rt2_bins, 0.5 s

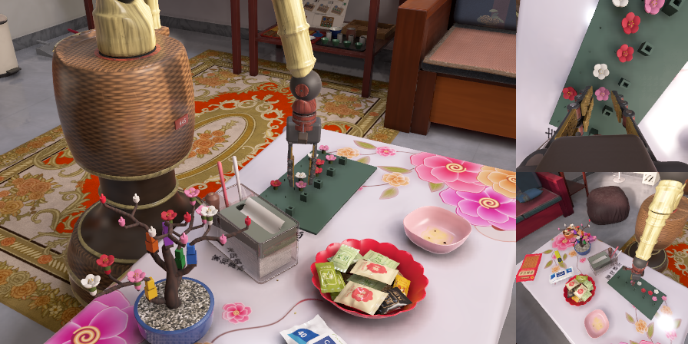R 538 91 52, -1 0 -100, 90 43 -1, 39. Base. Camera 1082 -1112 855, -42 75 -51, 87 49 -1

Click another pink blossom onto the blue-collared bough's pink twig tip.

0 128 128 118 128 128 128 180 128 128 128
